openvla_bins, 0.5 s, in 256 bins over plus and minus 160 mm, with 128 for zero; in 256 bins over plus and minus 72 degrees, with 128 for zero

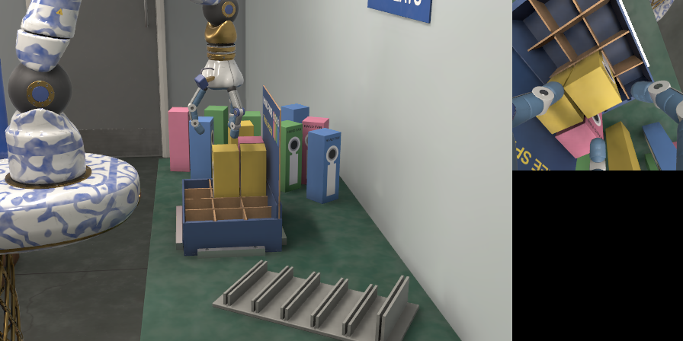R -73 -93 1418, 0 95 32, -59 -26 77, 75, tips 0 -46 147, 40 22 146, -40 23 147. Base. Camera 569, 0 -95 -31

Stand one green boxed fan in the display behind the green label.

128 128 128 128 128 128 136 128 128 128 128 128 128 128 128 128 133 155 128
